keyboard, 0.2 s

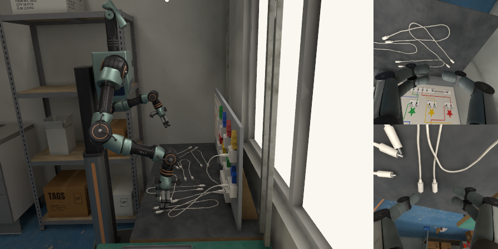R -149 692 1116, -24 97 -9, 37 0 -93, 62, tips 0 -40 139, 12 39 140, -12 39 140. L -149 519 1829, 37 93 5, -12 0 99, 21, tips 0 20 129, 12 -19 131, -12 -19 131. Base. Camera 740, -1 27 96, 100 3 0

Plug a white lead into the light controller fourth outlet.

R> d4 f10 s14 i2 e1 l6 x1
